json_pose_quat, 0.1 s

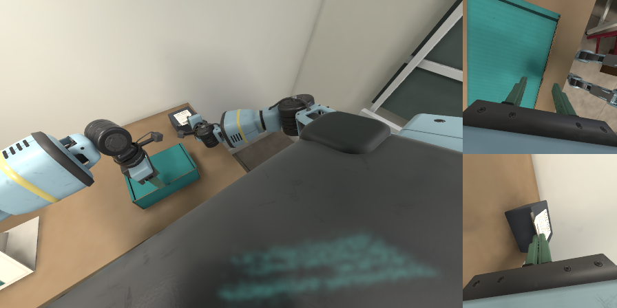R 697 -213 88, 94 0 -35, 35 0 94, 0. L 468 13 121, -9 -13 -99, -100 1 9, 51. Base. Camera 125 -43 587, 48 -35 -80, -59 -81 0
{"right": {"position": [0.697, -0.213, 0.088], "rotation": [0.403, 0.580, 0.582, 0.404], "gripper": 0.000}, "left": {"position": [0.468, 0.013, 0.121], "rotation": [0.078, 0.704, -0.706, 0.017], "gripper": 0.051}, "base": [0.000, 0.000, 0.000]}

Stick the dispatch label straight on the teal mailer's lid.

{"right": {"position": [0.692, -0.213, 0.091], "rotation": [0.396, 0.584, 0.586, 0.397]}}
